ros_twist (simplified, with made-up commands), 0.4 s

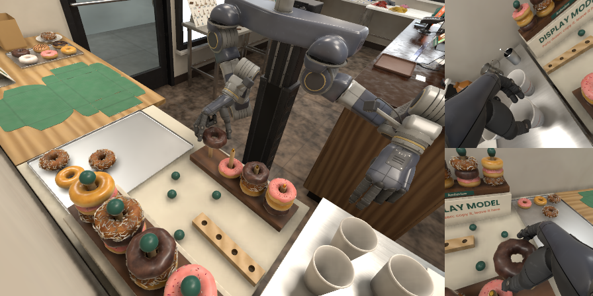R 400 48 183, 31 39 -87, 78 -62 0, 83, tips 15 -1 125, 23 99 126, 6 95 125, -10 42 57, -21 42 52. L 375 485 258, 0 0 -100, -100 0 0, 39, tips 15 -20 125, 24 -74 125, 6 -74 125, -10 -40 66, -21 -39 59. Base. Camera 868 415 689, -60 -42 -68, -64 76 9

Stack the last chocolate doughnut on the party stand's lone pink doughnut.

right_twist: {linear: {x: -0.075, y: 0.127, z: -0.004}, angular: {x: -0.01, y: -0.01, z: -0.01}}
right_gripper: {position: 0.067}
right_thumb: {thumb_x: 0.000, thumb_y: 0.000, thumb_z: 0.000}
right_index: {index_x: 0.000, index_y: 0.000, index_z: 0.000}
right_middle: {middle_x: 0.000, middle_y: 0.000, middle_z: 0.000}
right_ring: {ring_x: 0.000, ring_y: 0.000, ring_z: 0.000}
right_little: {little_x: 0.000, little_y: 0.000, little_z: 0.000}
left_twist: {linear: {x: 0.000, y: 0.000, z: 0.000}, angular: {x: 0.00, y: 0.00, z: 0.00}}
left_gripper: {position: 0.039}
left_thumb: {thumb_x: 0.000, thumb_y: 0.000, thumb_z: 0.000}
left_index: {index_x: 0.000, index_y: 0.000, index_z: 0.000}
left_middle: {middle_x: 0.000, middle_y: 0.000, middle_z: 0.000}
left_ring: {ring_x: 0.000, ring_y: 0.000, ring_z: 0.000}
left_little: {little_x: 0.000, little_y: 0.000, little_z: 0.000}
cmd_vel: {linear: {x: 0.000, y: 0.000}, angular: {z: 0.000}}
